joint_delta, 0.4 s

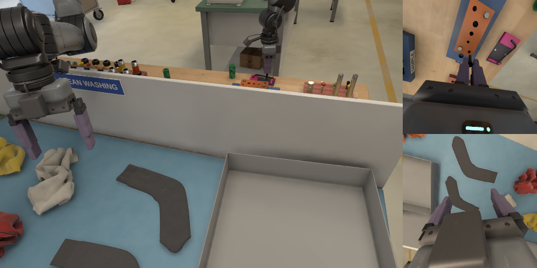R joints 25 -2 -1 92 -6 -102 7, 598 -221 386, 24 0 -97, 0 -100 0, 94. L joints -29 79 -62 114 1 -34 159, 18 406 135, -1 2 -100, -96 26 1, 11. Torso joints 787. Base. Camera 1017 15 727, -75 6 -66, 16 98 -9

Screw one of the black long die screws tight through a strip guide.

R500500500501500499500500 L529495467502505493512489 T499 B500500500
